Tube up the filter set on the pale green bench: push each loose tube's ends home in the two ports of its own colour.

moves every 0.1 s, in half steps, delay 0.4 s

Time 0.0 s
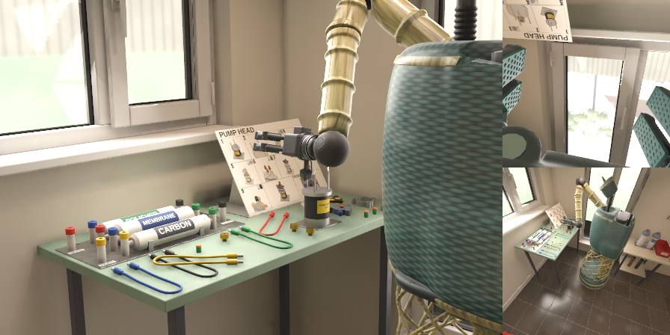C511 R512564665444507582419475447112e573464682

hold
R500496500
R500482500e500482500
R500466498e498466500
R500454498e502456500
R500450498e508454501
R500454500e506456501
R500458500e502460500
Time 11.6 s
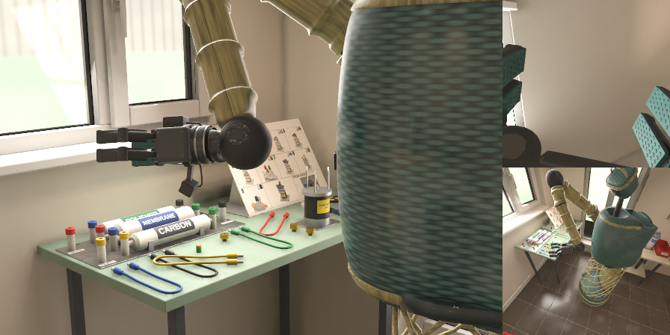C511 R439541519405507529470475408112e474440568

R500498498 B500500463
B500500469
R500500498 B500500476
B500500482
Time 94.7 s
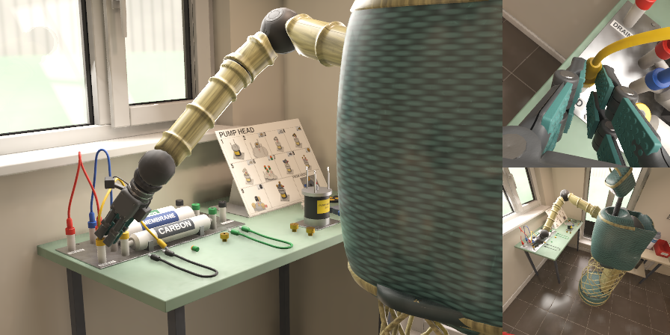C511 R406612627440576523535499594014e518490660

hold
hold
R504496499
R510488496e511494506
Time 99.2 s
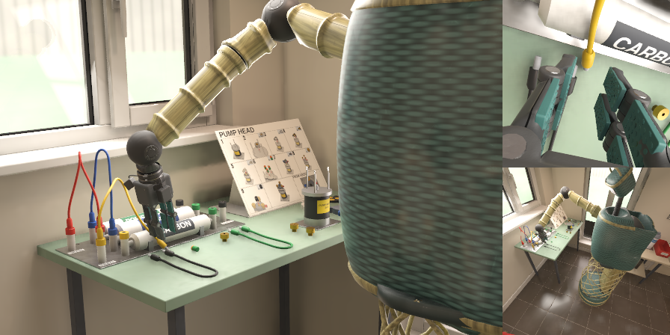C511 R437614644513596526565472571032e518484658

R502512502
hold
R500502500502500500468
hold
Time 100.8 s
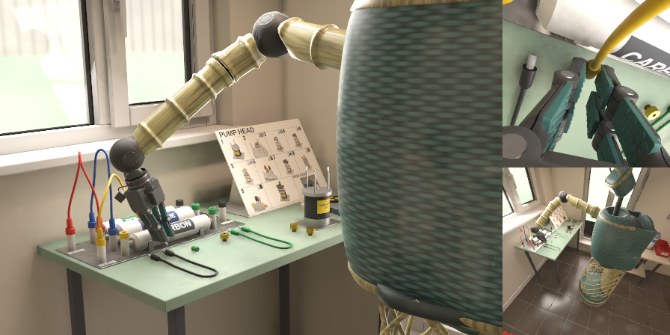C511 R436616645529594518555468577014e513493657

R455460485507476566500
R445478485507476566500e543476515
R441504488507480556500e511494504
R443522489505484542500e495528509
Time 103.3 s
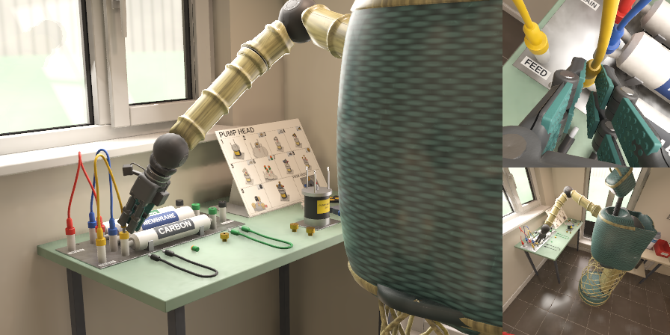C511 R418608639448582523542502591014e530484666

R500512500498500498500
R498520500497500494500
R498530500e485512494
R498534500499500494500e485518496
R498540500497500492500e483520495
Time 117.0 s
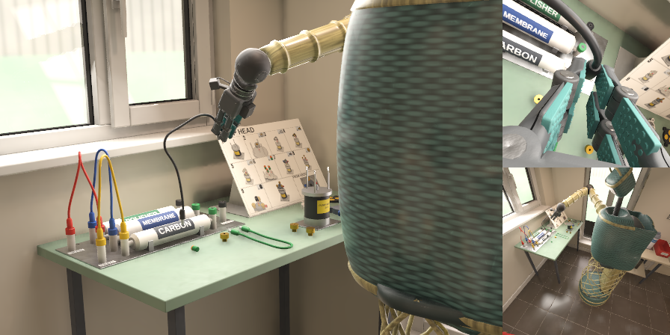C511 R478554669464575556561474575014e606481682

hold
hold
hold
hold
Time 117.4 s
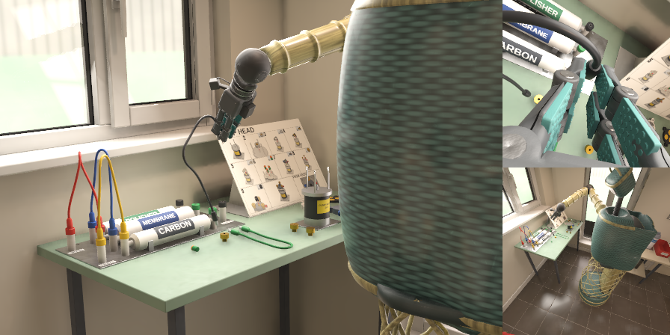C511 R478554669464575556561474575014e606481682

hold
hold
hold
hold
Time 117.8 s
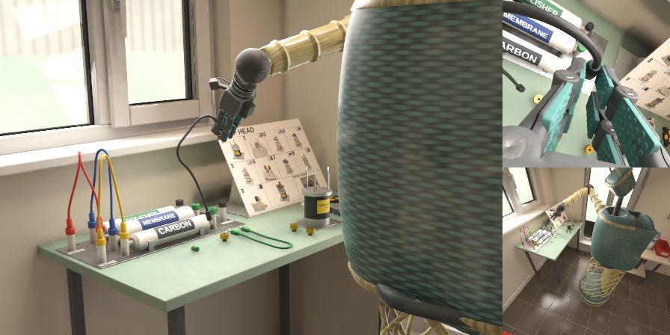C511 R478554669464575556561474575014e606481682

hold
hold
hold
hold
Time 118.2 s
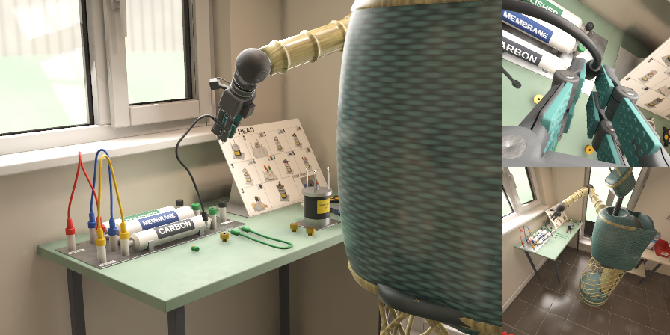C511 R478554669464575556561474575014e606481682

hold
hold
hold
hold
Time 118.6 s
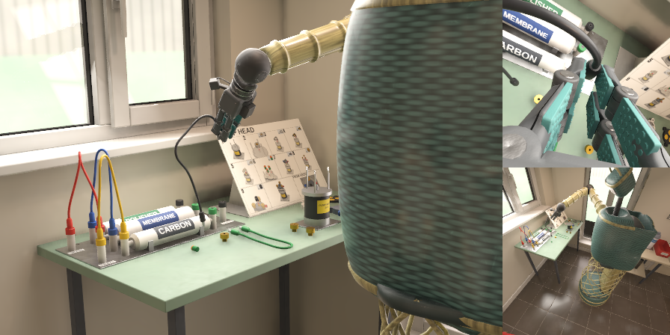C511 R478554669464575556561474575014e606481682

hold
hold
hold
hold
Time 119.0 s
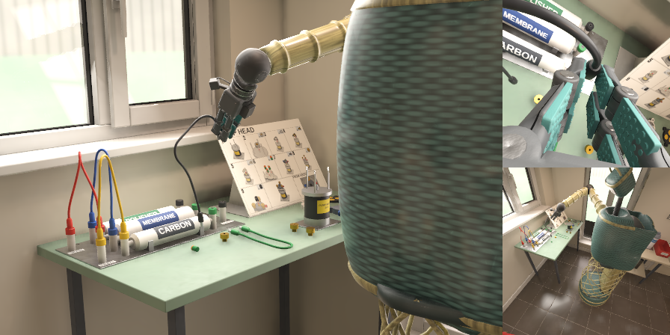C511 R478554669464575556561474575014e606481682

hold
hold
hold
hold
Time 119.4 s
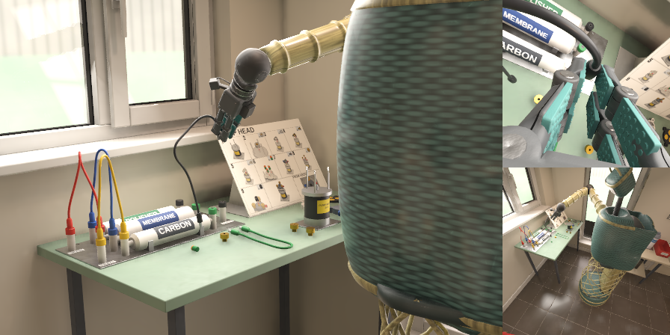C511 R478554669464575556561474575014e606481682

hold
hold
hold
hold
R500500500
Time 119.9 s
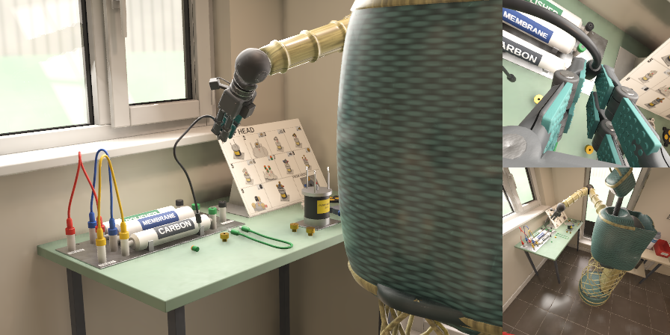C511 R478554669464575556561474575014e606481682

R493508505498500500500
R486522513496498503500
R484544515494498503500e495524507
R488562514494498503500e495530509
R496568523494498503500e501532508
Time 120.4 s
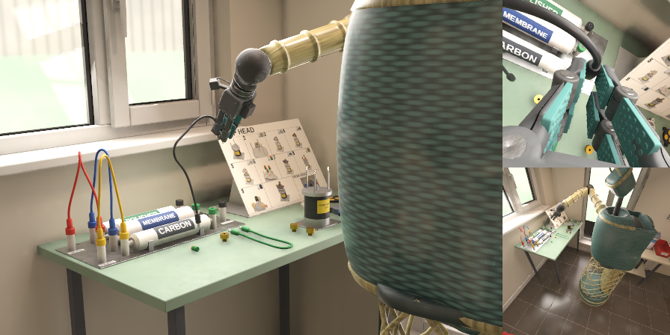C511 R478554670464575555561474575014e606482682

R502564536494498503500e511534506
R506554560493498505500e536538506
R508546582489496506500e551540504
R509544592487496506500e551540502
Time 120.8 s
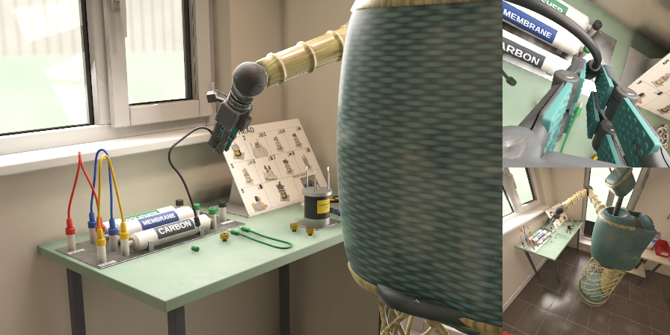C511 R475565673462577552561478576014e604485684

R509546592487496506500
R508550586487496506500
R507556580487496506500
R505564568487496506500
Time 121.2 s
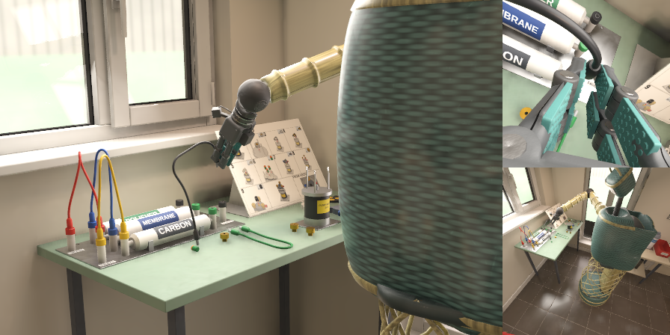C511 R476577688459579546560485579014e610493685

R505570552488498504500
R503556530494498503500
R502536510e496516503
R500514500500500500500
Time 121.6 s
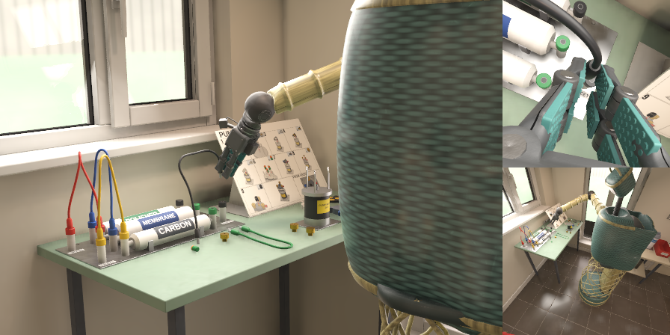C511 R478589707454581536558496582014e616499685

hold
hold
hold
hold
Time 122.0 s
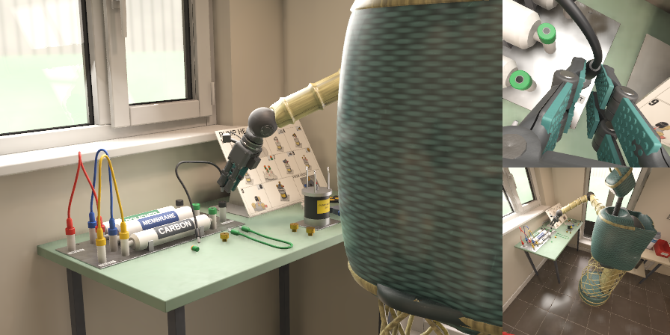C511 R479600712453582533557500582014e615503686

hold
hold
R500500498
hold
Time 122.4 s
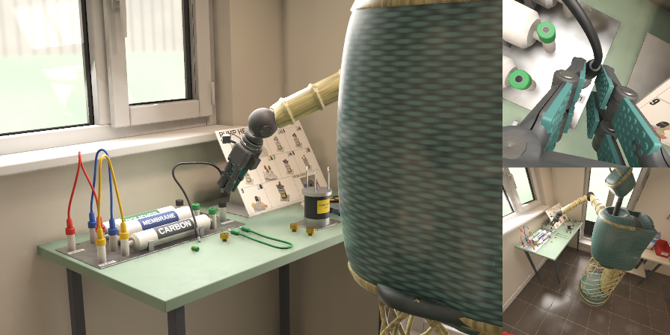C511 R479600712453582533557500582014e614503686

hold
hold
hold
hold
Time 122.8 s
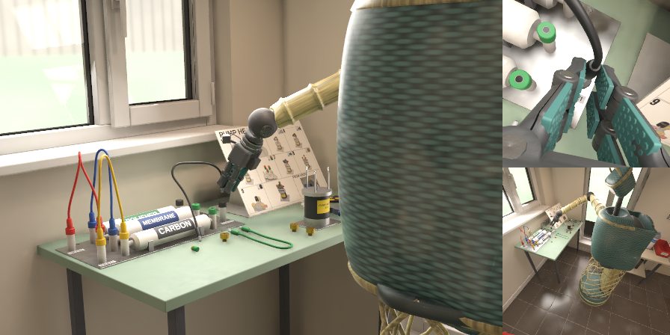C511 R478601712453582532557500582014e614503686

hold
hold
R500504500
R500512500
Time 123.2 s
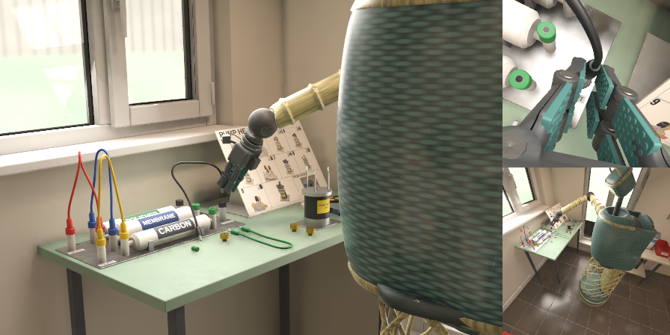C511 R478601712453582532557500582014e614503686

R498522500502500502500
R498528500
R498526498502500502500
R500520498
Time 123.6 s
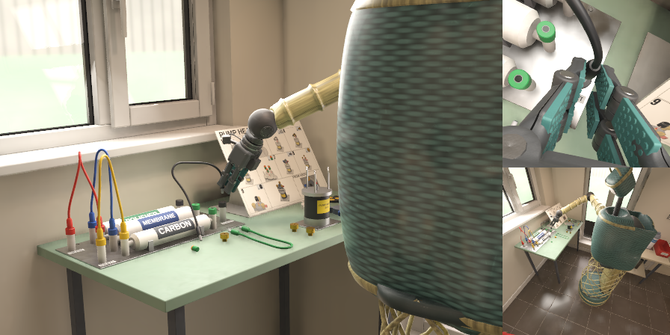C511 R479601713453582532557500582014e614503686

R502514498
R500508498
hold
hold
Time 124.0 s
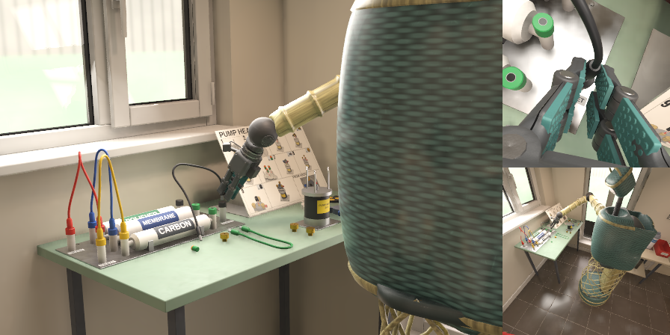C511 R478607713452581534557500582014e612505686

hold
R500506500
R500512500
R500520500500500498500
R500530500497500496500
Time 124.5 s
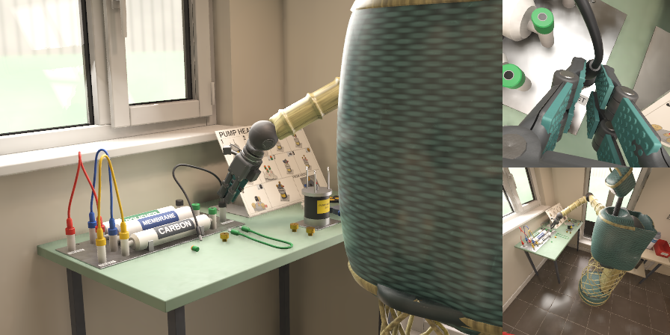C511 R478609713452581534557500582014e611505686

R498534500
R500538500497500494500
R500542502495500493500
R500538502
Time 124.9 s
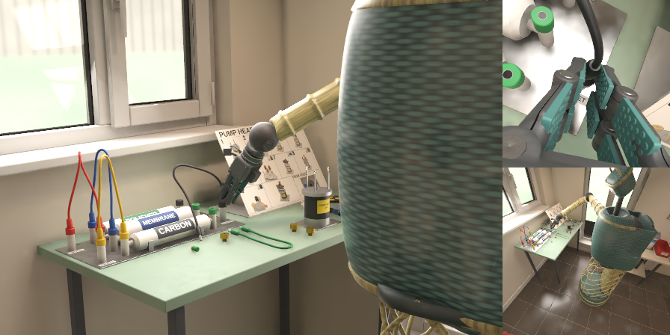C511 R478610713452581534557499582014e611506687

R500538502
R500536502
R500526502495500493500
R500514502495500495500
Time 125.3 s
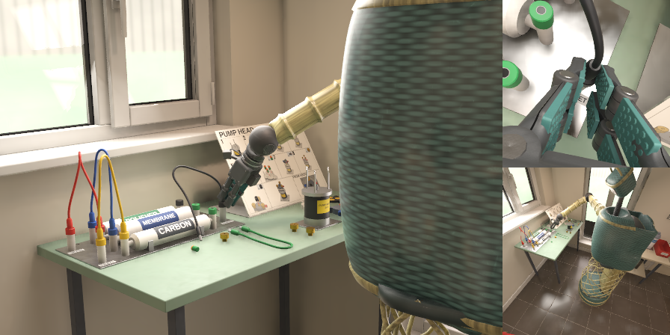C511 R478612713451580534557499582014e609506687

R500504500497500496500e498504500
R500494500500500498500
R500492500
R502490500
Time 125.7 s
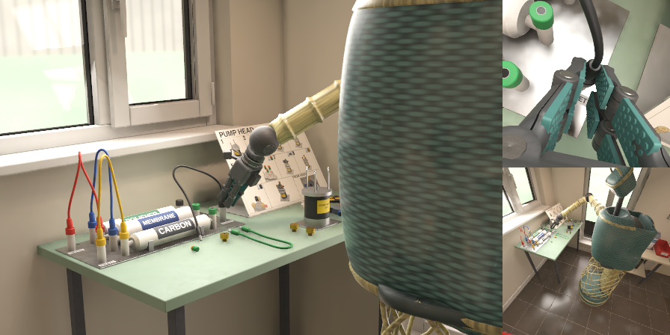C511 R478612713451580534557499582014e610506687

hold
hold
R502492500502502502510
hold
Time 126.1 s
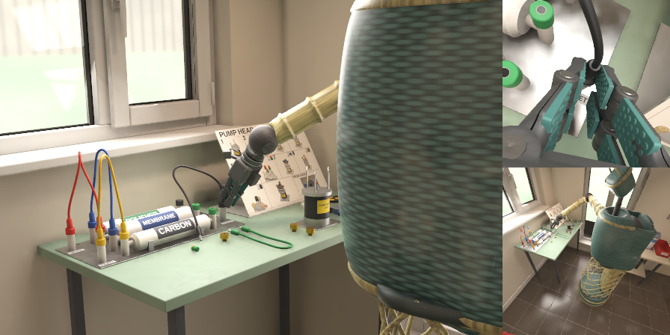C511 R478612713452581533557500582014e610507687

R502494500500500500500
R498498498
R497494496
R505486493
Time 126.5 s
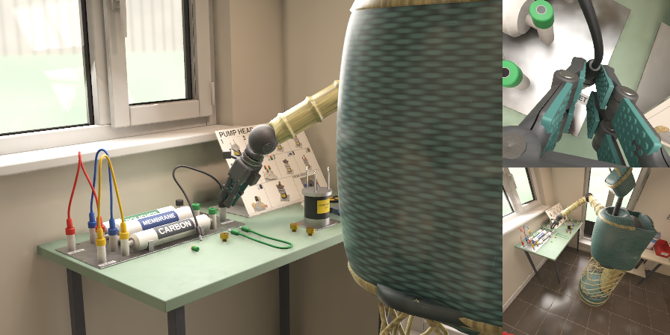C511 R478612713452581534557500582017e610506687

R516474487
R523460482
R523458482
R518470487
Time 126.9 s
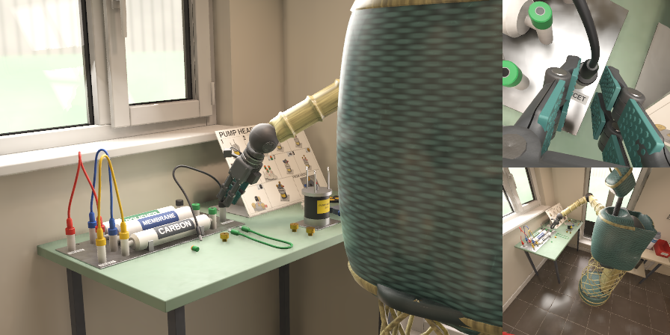C511 R478611713452581534557500582024e611506686

R509484492
R504494497
hold
R500500498
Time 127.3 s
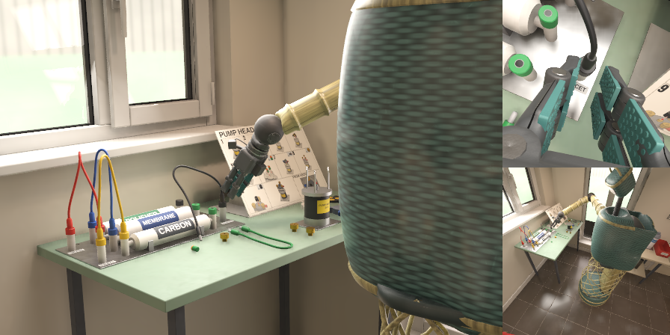C511 R483603710452581534557500582024e619505685

hold
R499492492
R497482480498500500500
R484480456485502494508
R466486429465506486500e444470507
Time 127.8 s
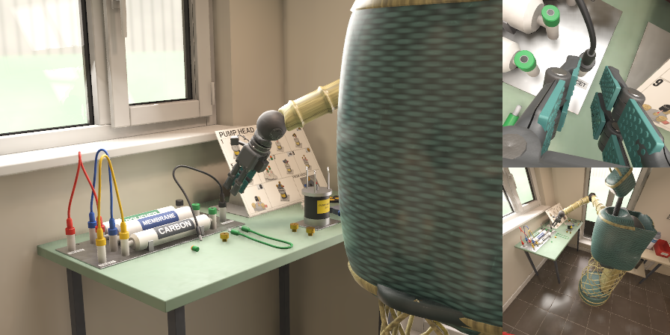C511 R484601709452581534557500582024e621506685

R446496410452510478500e408462509
R435512401445512473500
R435526401444512471500
R438538409446512469500
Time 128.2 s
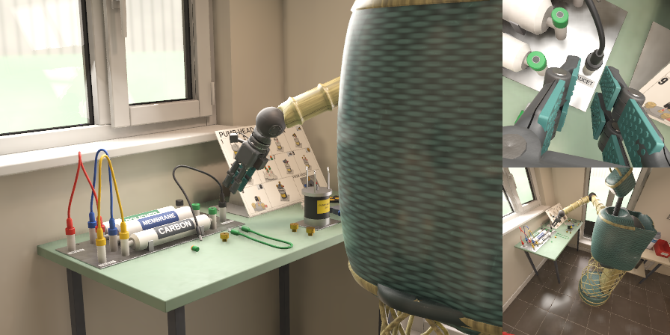C511 R483599704453583530558503582024e620504685

R449548425455510473500
R466544453473506484500
R484532476489502494500
R496514490
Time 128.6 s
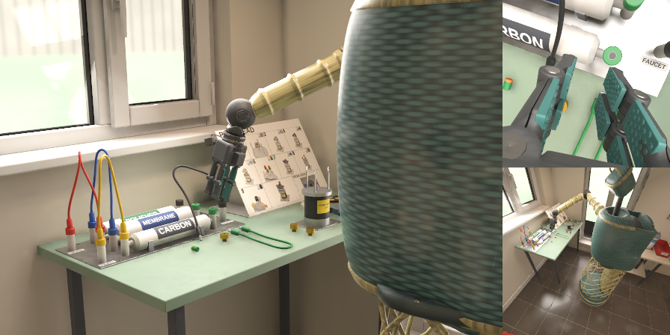C511 R470601684471596499566521572032e597497686

hold
hold
R498508498
R497518496
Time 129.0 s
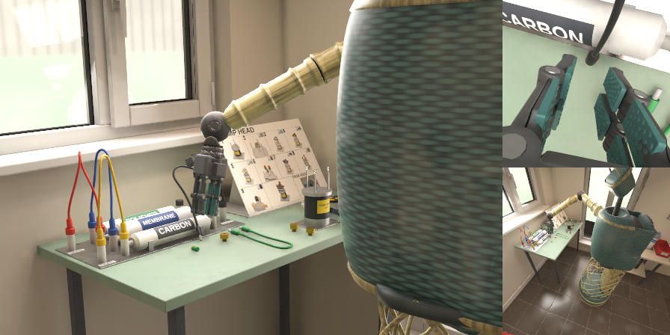C511 R463610674484596479573526563032e579500686

R499534492502500502500
R498546490503500504500
R499540492
R497526496
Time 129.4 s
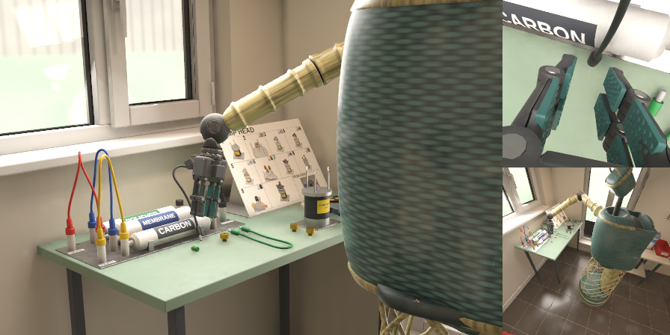C511 R462611673484596478573527563032e578501686

R497516496
R499510496
hold
R500500498
